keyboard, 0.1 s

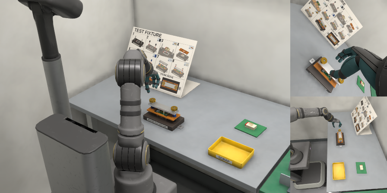R -10 776 1407, 0 100 0, 57 0 82, 37, tips 13 15 104, 20 65 105, 5 65 105. Base. Camera 952, -3 50 86, 100 5 0

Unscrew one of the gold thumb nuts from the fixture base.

> f3 w3 z2
